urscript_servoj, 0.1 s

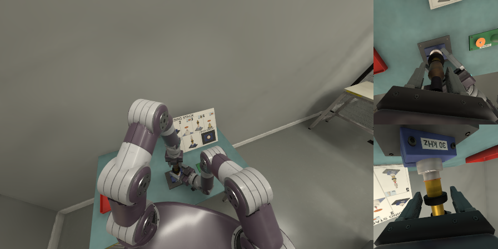R joints -34 52 54 82 -31 -82 -4, 369 156 120, 40 88 -25, -91 41 0, 70. L joints -7 20 28 115 0 17 -164, 367 152 185, 0 0 -100, 15 -99 0, 50. Torso joints 786. Base. Camera 23 16 885, 70 13 -70, 19 -98 0
servoj([-0.5915, 0.9085, 0.9403, 1.4363, -0.5410, -1.4385, -0.0777]) # right
rq_move(65) # right
servoj([-0.1244, 0.3492, 0.4898, 2.0101, -0.0049, 0.2899, -2.8592]) # left
rq_move(119) # left
set_torso([0.786])
set_base([0.000, 0.000, 0.0000])

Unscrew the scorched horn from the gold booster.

servoj([-0.5890, 0.9072, 0.9405, 1.4377, -0.5435, -1.4376, -0.0774]) # right
rq_move(174) # right
servoj([-0.1251, 0.3514, 0.4882, 2.0068, -0.0023, 0.2937, -2.8610]) # left
rq_move(228) # left
set_base([0.000, 0.000, -0.0004])
